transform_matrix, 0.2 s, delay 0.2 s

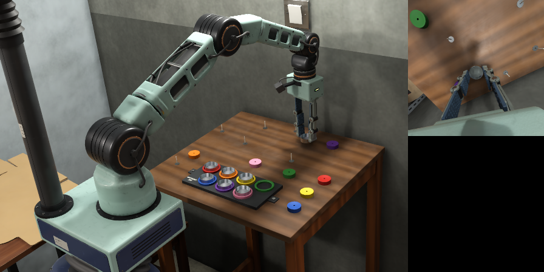R 683 -63 43, 0 0 -100, 25 97 0, 39. Base. Camera -661 -924 882, 64 61 -46, 65 -76 -11
matrix: -0.967 0.254 -0.004 0.683 0.254 0.967 0.002 -0.063 0.004 0.001 -1.000 0.043; gripper: 0.039
base: 0.000 0.000 0.000

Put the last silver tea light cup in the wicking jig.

matrix: -0.983 0.184 -0.003 0.611 0.184 0.983 0.001 -0.073 0.003 0.001 -1.000 0.075; gripper: 0.038
